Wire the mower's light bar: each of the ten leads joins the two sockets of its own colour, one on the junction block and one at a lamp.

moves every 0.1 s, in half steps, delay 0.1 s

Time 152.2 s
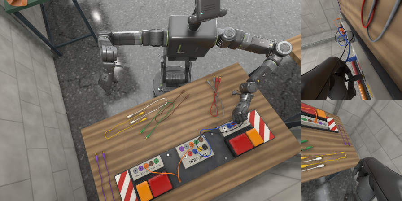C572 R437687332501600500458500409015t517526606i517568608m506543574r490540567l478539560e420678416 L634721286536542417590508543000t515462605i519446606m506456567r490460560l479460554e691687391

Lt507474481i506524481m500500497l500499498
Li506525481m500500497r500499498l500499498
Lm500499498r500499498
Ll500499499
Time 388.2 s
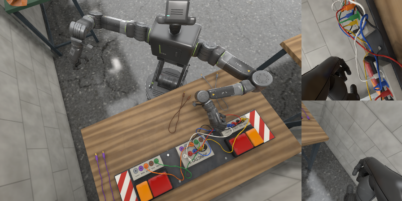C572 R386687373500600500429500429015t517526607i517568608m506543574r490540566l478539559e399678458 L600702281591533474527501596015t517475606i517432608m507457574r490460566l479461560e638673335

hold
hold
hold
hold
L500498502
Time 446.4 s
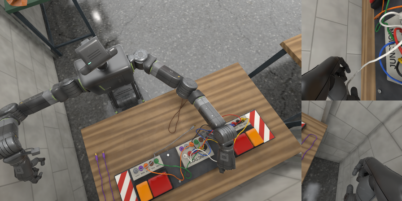C572 R357687226500600500502500400015t517526607i517568608m506543574r490540566l478539559e304678295 L591704232554582481533500595024t516480606i517425608m507456574r490460566l478461559e543683330

L499528504t499511511i498489512
L502544502t499514515i498485517
L502552502t500516514i500488513
L500554502i500491505
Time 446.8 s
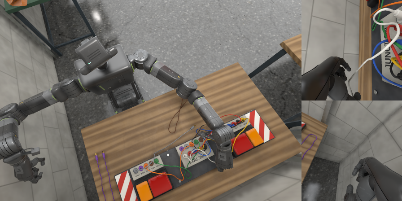C572 R357687226500600500502500400015t517526607i517568608m506543574r490540566l478539559e304678295 L591710232554582481533500595045t515493620i514410623m507456574r490460566l478461559e544686331

L499548504t501505502
L503532508t499502500i500498500
L504516513t499501500
L506504519
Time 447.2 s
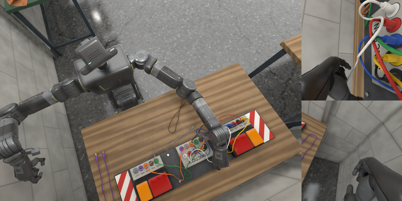C572 R357687226500600500502500400015t517526607i517568608m506543574r490540566l478539559e304678295 L591719233554582481533500595056t515502624i515404625m507456574r490460566l478461559e545693334

L505500523e515500522
L507494521
L506488515
L503492508
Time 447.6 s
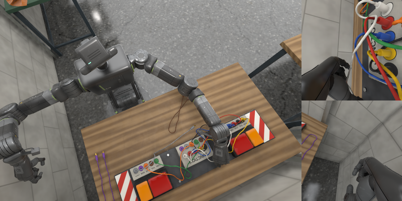C572 R357687226500600500502500400015t517526607i517568608m506543574r490540566l478539559e304678295 L593719237554582481533500595056t515502625i515404625m507456574r490460566l478461559e548692338

hold
hold
hold
L500484502
L500466502
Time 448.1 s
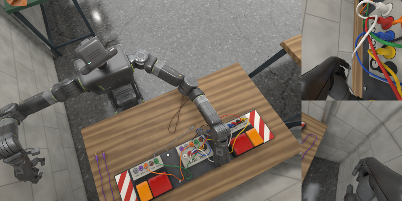C572 R357687226500600500502500400015t517526607i517568608m506543574r490540566l478539559e304678295 L593718237554582481533500595056t515502625i515404625m507456574r490460566l478461559e548692338

L500440502
L499420504
L499404506
L499396510
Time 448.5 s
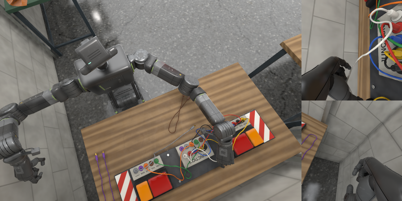C572 R357687226500600500502500400015t517526607i517568608m506543574r490540566l478539559e304678295 L593703237554582481533500595056t515502625i515404625m507456574r490460566l478461559e547685336

L494394513
L491402521
L488412531
L487422541
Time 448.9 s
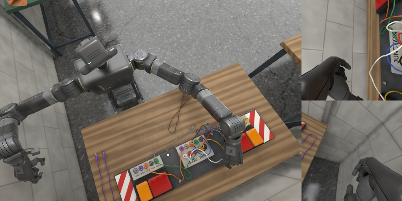C572 R357687226500600500502500400015t517526607i517568608m506543574r490540566l478539559e304678295 L591683241554582481533500594056t515502625i515404625m507456574r490460566l478461559e546675335

L483444550e521488537
L479464552e526498546
L487486535
L496496514
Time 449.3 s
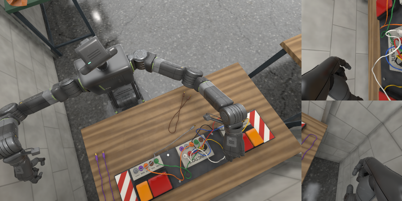C572 R357687226500600500502500400015t517526607i517568608m506543574r490540566l478539559e304678295 L587674250555582481533500595056t515502625i515404625m507456574r490460566l478461559e551673343

hold
hold
hold
L482496498500486500500t500495500i500506500
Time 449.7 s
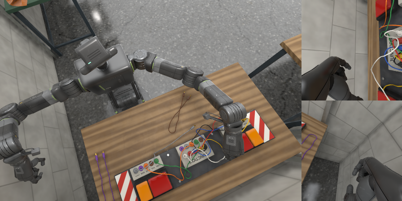C572 R357687226500600500502500400015t517526607i517568608m506543574r490540566l478539559e304678295 L587675250554582481533500595056t515502625i515404625m507456574r490460566l478461559e551673343

L465496491500472500500t500492497i500511491
L451498485500464500500t500490491i500512488
L448502483500462500500t500489485i501511484
L446506483500462500500t501490485i502510489
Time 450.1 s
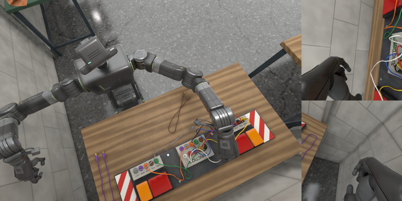C572 R357687226500600500502500400015t517526607i517568608m506543574r490540566l478539559e304678295 L579675247557582494510500599037t515490616i515419613m507456574r490460566l478461559e549673340

L442508482500462500500t502489490i502510495
L442512482500462500500t501488496i501509499
L440516480498462500500t501491498i500505500
L440520480500462500500t500498500i500503500
